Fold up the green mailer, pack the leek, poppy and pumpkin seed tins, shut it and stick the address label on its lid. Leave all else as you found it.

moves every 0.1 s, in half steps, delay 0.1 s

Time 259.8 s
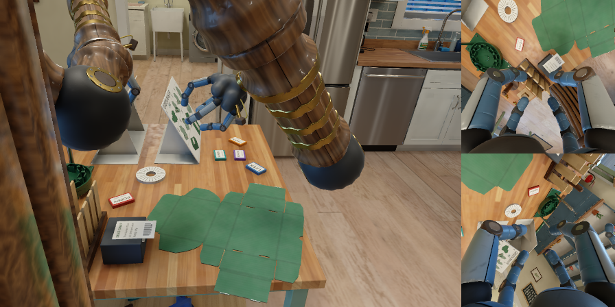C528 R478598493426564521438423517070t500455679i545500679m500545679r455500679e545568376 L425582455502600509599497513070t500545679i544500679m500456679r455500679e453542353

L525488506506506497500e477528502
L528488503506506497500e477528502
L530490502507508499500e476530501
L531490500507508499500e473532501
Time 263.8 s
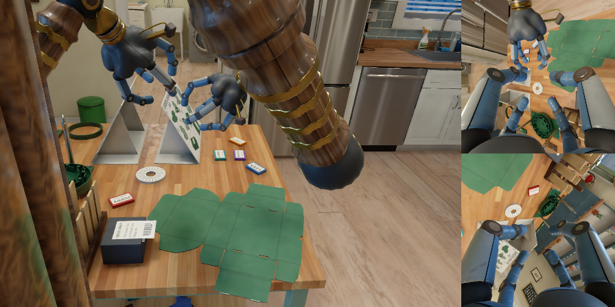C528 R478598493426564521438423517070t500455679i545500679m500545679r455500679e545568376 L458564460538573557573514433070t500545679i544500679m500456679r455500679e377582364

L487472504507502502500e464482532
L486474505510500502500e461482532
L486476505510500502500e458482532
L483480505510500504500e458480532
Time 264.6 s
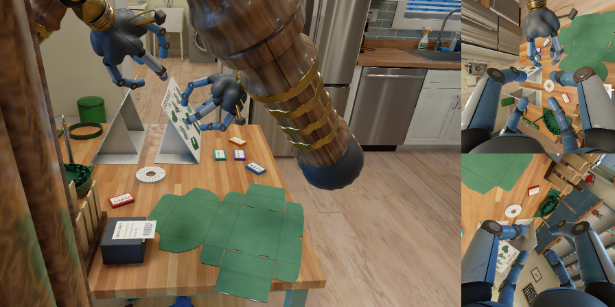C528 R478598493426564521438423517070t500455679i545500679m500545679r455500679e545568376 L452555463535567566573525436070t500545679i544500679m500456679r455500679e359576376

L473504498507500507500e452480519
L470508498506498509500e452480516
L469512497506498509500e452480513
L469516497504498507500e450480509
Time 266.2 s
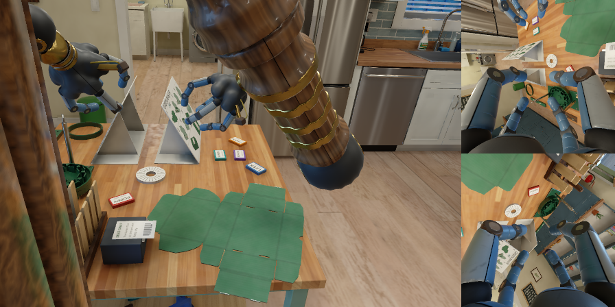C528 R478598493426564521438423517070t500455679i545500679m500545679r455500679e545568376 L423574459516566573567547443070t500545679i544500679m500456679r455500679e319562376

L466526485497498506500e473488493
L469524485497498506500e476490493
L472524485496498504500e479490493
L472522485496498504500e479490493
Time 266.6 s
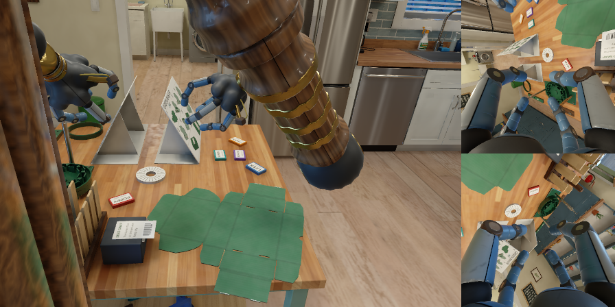C528 R478598493426564521438423517070t500455679i545500679m500545679r455500679e545568376 L416580457513568572566549443070t500545679i544500679m500456679r455500679e312560374

L475520485e480490494
L478518488497500503500e483492494
L480514488497500503500e487494496
L483512488497498503500e490494496
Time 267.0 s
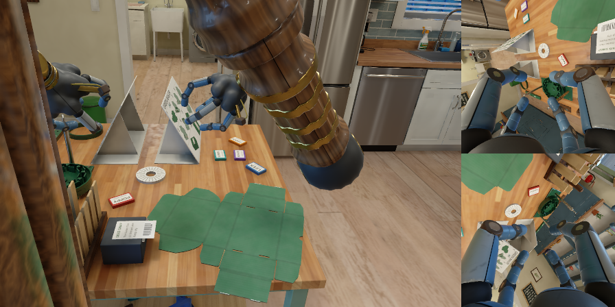C528 R478598493426564521438423517070t500455679i545500679m500545679r455500679e545568376 L411586454510570571565549442070t500545679i544500679m500456679r455500679e307558371

L485512490e492494497
L487508493500500503500
L490506493500500503500
L492502494
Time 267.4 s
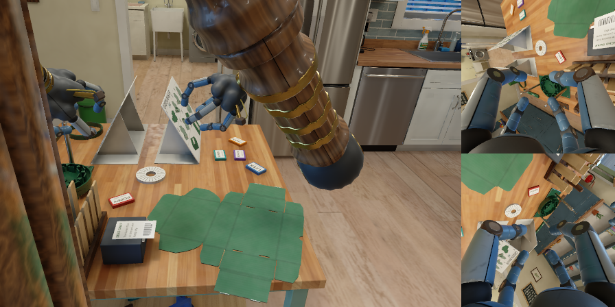C528 R478598493426564521438423517070t500455679i545500679m500545679r455500679e545568376 L408588453508571570564550442070t500545679i544500679m500456679r455500679e305558370

hold
L497500497
hold
hold
hold
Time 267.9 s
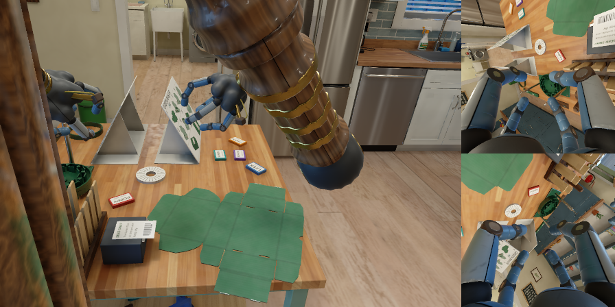C528 R478598493426564521438423517070t500455679i545500679m500545679r455500679e545568376 L407589452508571570564550442070t500545679i544500679m500456679r455500679e305558370

hold
L499498496
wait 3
B500498500
B499494501
R500498497 L500498497 B499489503
B498484504
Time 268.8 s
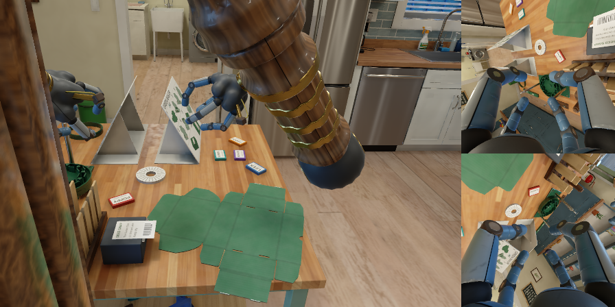C528 R479598493426564520438424517070t500455679i545500679m500545679r455500679e547568376 L409589452508571570565550442070t500545679i544500679m500456679r455500679e307558369

B497478505
B497473506
B497469507
B496465508
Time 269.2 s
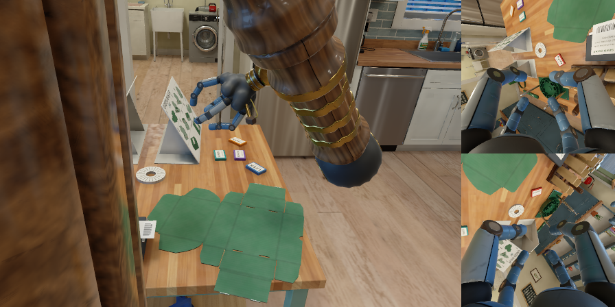C528 R486598494426564519438423516070t500455679i545500679m500545679r455500679e554568378 L416589452507571570565550443070t500545679i544500679m500456679r455500679e314558368

B495461510
B495457511
B495453511
B495449511
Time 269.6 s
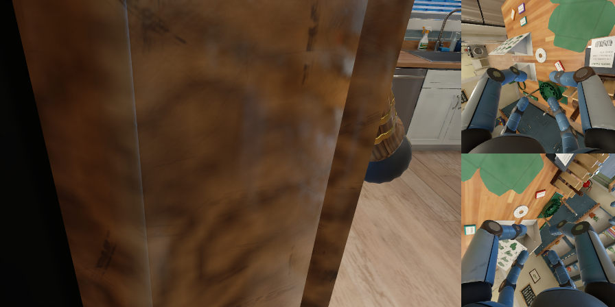C528 R498598497425564517437423514070t500455679i545500679m500545679r455500679e569568382 L429589453505571570567550445070t500545679i544500679m500456679r455500679e329558365

B494447512
B494444513
B494442514
B494440514
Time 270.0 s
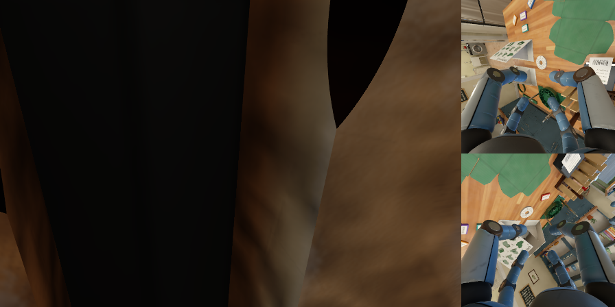C528 R515598501425564514437423512070t500455679i545500679m500545679r455500679e589568389 L448589454502571571569550448070t500545679i544500679m500456679r455500679e350558363

B493439514
B493438515
B493437515
B494436515
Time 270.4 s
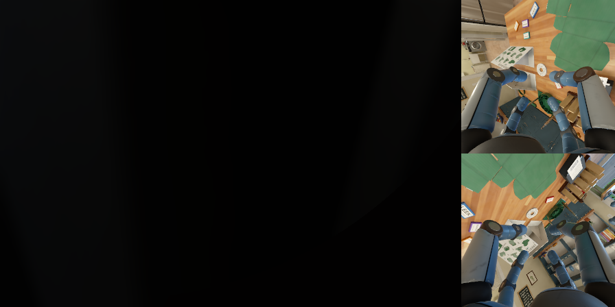C528 R533598506424564511436423509070t500455679i545500679m500545679r455500679e612568398 L468589456499571571571550451070t500545679i544500679m500456679r455500679e374558361

B494437515
B493438515
B493439514
B494440514
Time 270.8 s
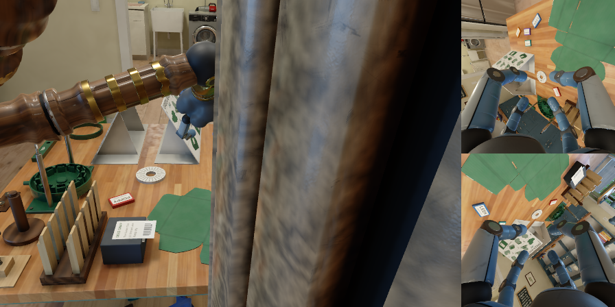C528 R551598513424564507436423506070t500455679i545500679m500545679r455500679e635568408 L489589460495571570573550454070t500545679i544500679m500456679r455500679e400558360

B494442513
B494445513
B494447512
B494450512
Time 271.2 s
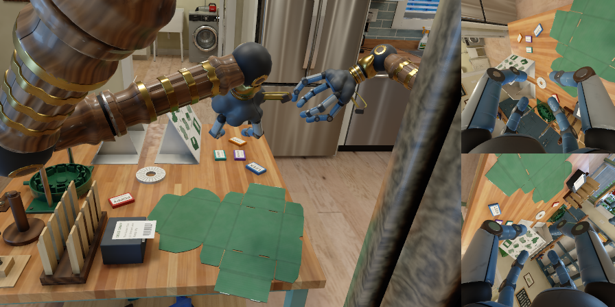C528 R568598519423564504436423503070t500455679i545500679m500545679r455500679e656568417 L508589463492571570575550457070t500545679i544500679m500456679r455500679e423558360

B495453511
B496457510
B496461509
B496466508
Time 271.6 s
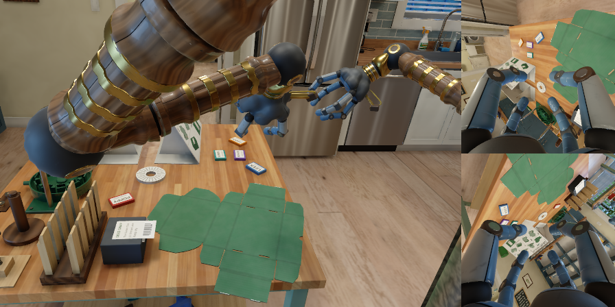C528 R582598525423564502436423501070t500455679i545500679m500545679r455500679e676568428 L524589468490571570577550460070t500545679i544500679m500456679r455500679e445558362

B496470507
B497474506
B498479505
B498484504
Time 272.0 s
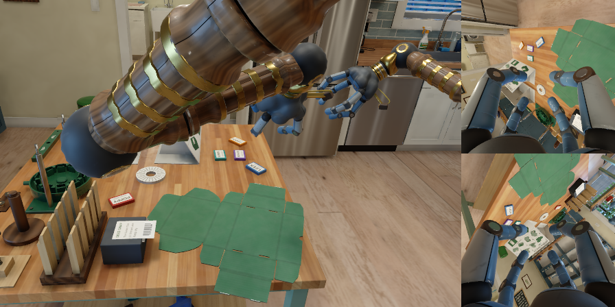C528 R589598528423564500436423500070t500455679i545500679m500545679r455500679e684568432 L532589469489571570577550462070t500545679i544500679m500456679r455500679e454558362

B498489503
hold
B500498502
B501495506
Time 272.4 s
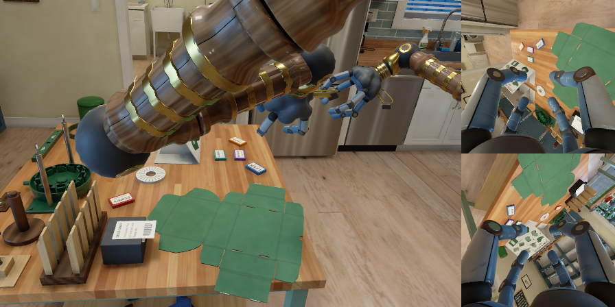C528 R591598529423564500436423499070t500455679i545500679m500545679r455500679e688568435 L535589470488571570578550462070t500545679i544500679m500456679r455500679e459558362

B501488513
B501482520
B502476527
B503471533
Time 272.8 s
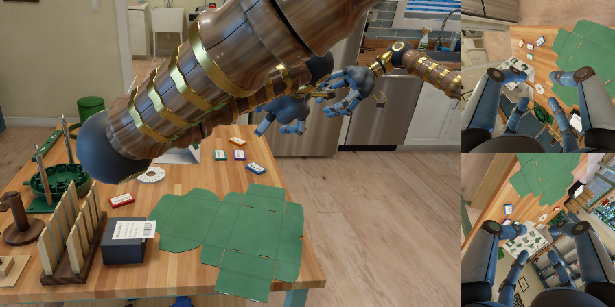C528 R585598532424564495436423495070t500455679i545500679m500545679r455500679e688568444 L532589470484571569580550467070t500545679i544500679m500456679r455500679e463558358

B503466539
B504461545
B505457550
B505453555
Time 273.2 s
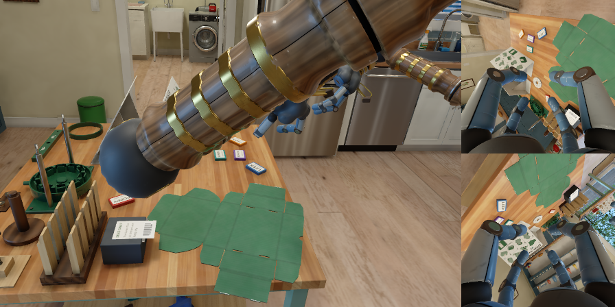C528 R575598537425564486437423488070t500455679i545500679m500545679r455500679e687568458 L529589469476571567583550476070t500545679i544500679m500456679r455500679e472558352

B505449559
B506446563
B507443565
B507441568
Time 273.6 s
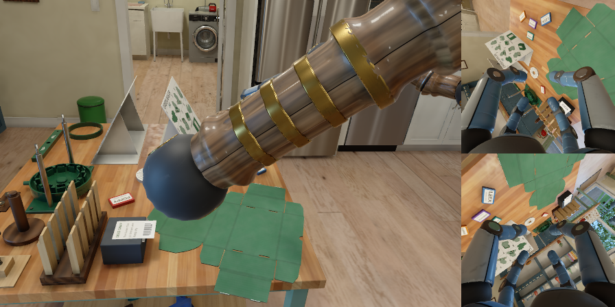C528 R554598542429564471441423475070t500455679i545500679m500545679r455500679e679568491 L524588467463571560586550494070t500545679i544500679m500456679r455500679e494558339

B508440570
B508439571
B508439571
B507439570
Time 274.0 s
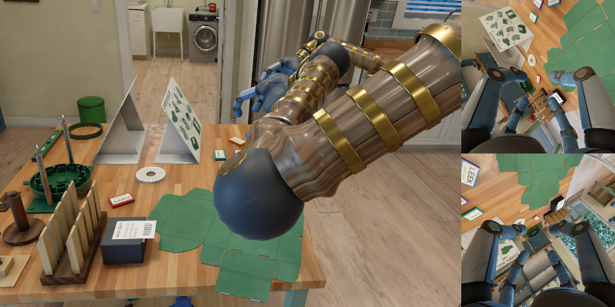C528 R535598544436564458446423465070t500455679i545500679m500545679r455500679e669568514 L519589464452571552586550510070t500545679i544500679m500456679r455500679e511558333

B507440569
B507442568
B507444565
B506447562
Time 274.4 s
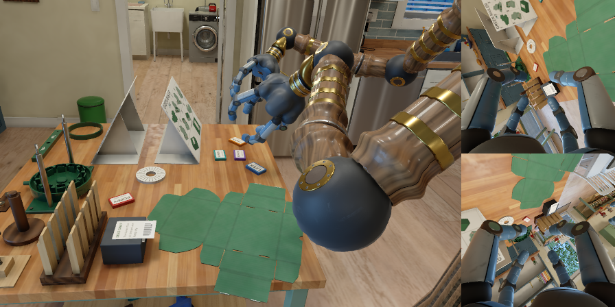C528 R514598541446564446455423454070t500455679i545500679m500545679r455500679e651568540 L515589460443571541582550528070t500545679i544500679m500456679r455500679e534558330

B506450558
B506453554
B505457549
B503462544
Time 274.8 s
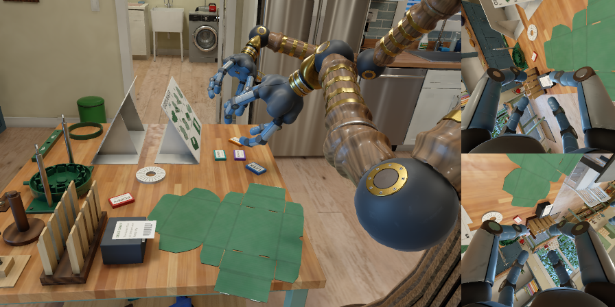C528 R495598535457564436464423446070t500455679i545500679m500545679r455500679e627568562 L512589455436571529575550543070t500545679i544500679m500456679r455500679e558558332

B503467538
B503473532
B502478526
B501484519
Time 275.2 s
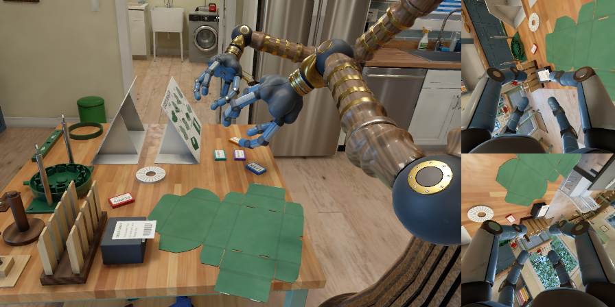C528 R486598530463564433470423443070t500455679i545500679m500545679r455500679e617568569 L511589453433571523571550550070t500545679i544500679m500456679r455500679e567558334

B500490512
B500496505
hold
hold
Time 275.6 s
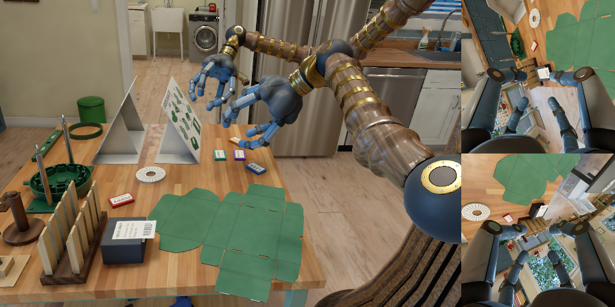C528 R484598529466564432471423442070t500455679i545500679m500545679r455500679e612568572 L510589452433571521569550552070t500545679i544500679m500456679r455500679e572558335

hold
hold
hold
hold
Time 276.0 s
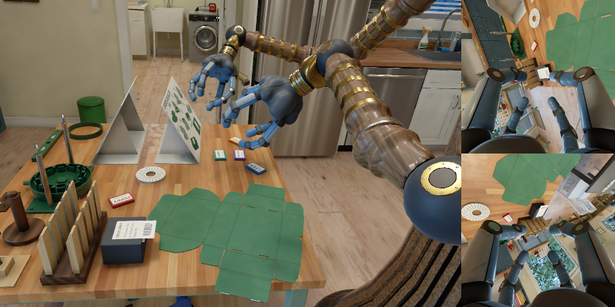C528 R484598528465564432471423442070t500455679i545500679m500545679r455500679e612568572 L510589451433571521569550552070t500545679i544500679m500456679r455500679e572558335

hold
hold
hold
R503502497 L503504497
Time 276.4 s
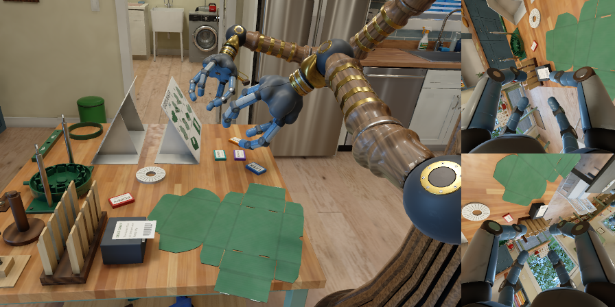C528 R484598529465564432471423443070t500455679i545500679m500545679r455500679e612568572 L510589452433571521569550552070t500545679i544500679m500456679r455500679e572558335

R501512499e494510500 L501512499e499512501
R501522499e493524501 L501522499e496524501
R503530497e493534501 L503532497e496536501
R503538497e494538500 L503540497e500542500
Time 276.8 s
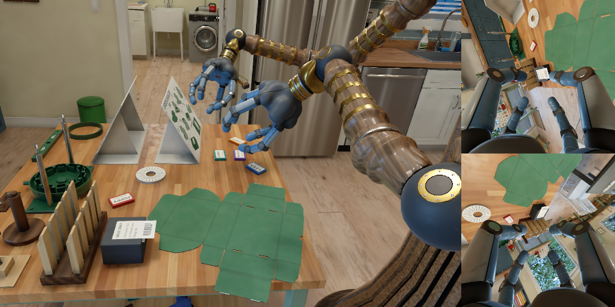C528 R484603529465564432471423442070t500455679i545500679m500545679r455500679e612573572 L510594452433571521569550552070t500545679i544500679m500456679r455500679e571563335

R503548497e496542499 L503548497e503544500
R503552497e496542496 L503552497e503546500
R503544497e494540497 L503546497e501544501
R501538499e494538500 L503540497e499540501
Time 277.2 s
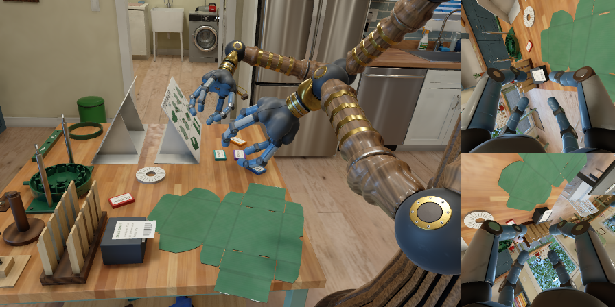C528 R484613529465564432471423443070t500455679i545500679m500545679r455500679e612580571 L510604452433571521569550552070t500545679i544500679m500456679r455500679e572570335

R501538499e493538501 L501538499e499540501
R503536497e493538501 L501538499e499540501
R503536497e494538500 L503538497e499540501
R501536499e494536503 L503536497e497538500
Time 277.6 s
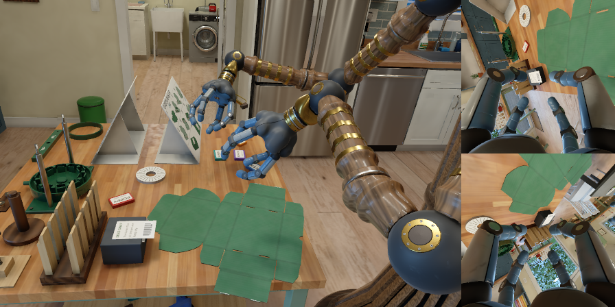C528 R484622529465564432471423443070t500455679i545500679m500545679r455500679e612589571 L510612452433571521569550552070t500545679i544500679m500456679r455500679e572579335

R501538499e493538501 L503538497e499540501
R503540497e494540500 L501542499e499542501
R503540497e494540500 L501544499e499542501
R501540499e494540500 L503540497e500540500
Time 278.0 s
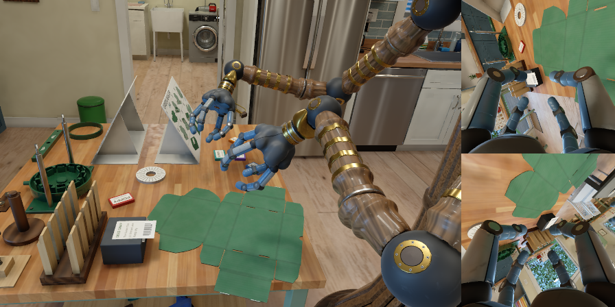C528 R484631528465564432471423443070t500455679i545500679m500545679r455500679e612598571 L510622452433571521569550552070t500545679i544500679m500456679r455500679e572588335

R501536499e494538500 L503536497e497540500
R503538497e496538501 L503538497e499540501
R503536497e496538501 L501538499e499540501
R503536497e494538500 L501538499e499540501
